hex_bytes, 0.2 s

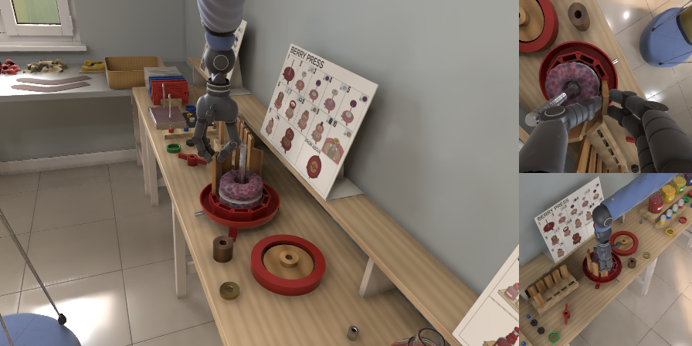R -84 484 918, -2 100 0, -98 -1 20, 6, tips 0 -16 176, 15 14 178, -15 13 178. Base. Camera 1452, 4 50 86, 100 -8 0

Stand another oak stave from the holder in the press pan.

8058077F6800800800F7E8007478478008968388008A083D800800800
